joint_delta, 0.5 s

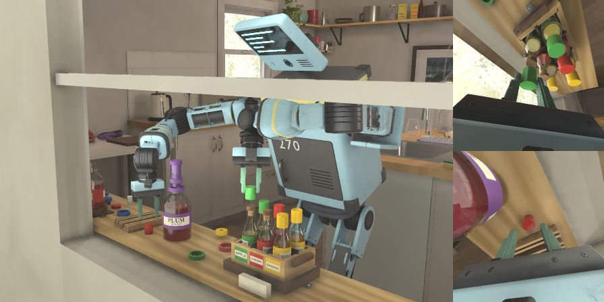R joints 96 62 -94 95 81 -72 145, 482 -391 75, 0 1 -100, 94 -35 0, 48. L joints 120 18 -98 113 -102 99 -46, 447 72 248, 31 26 -91, -64 77 0, 31. Torso joints 444. Base. Camera 1441 967 599, -70 -70 -18, -71 71 0

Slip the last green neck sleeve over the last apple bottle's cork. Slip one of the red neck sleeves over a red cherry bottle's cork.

R463483496468484538493500 L477497480502472486512498 B500500500
